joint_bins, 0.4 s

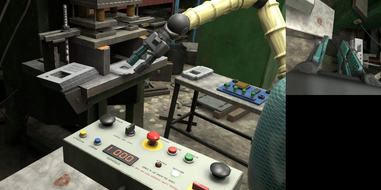R joints 145 21 62 110 110 35 -1, 680 165 992, 49 50 -71, 87 -18 47, 37. Torso joints 320. Base. Camera 71 1078 1371, 48 -77 -42, -83 -55 6

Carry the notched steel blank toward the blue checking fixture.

140 138 103 130 95 126 128 84 128 128 128 128
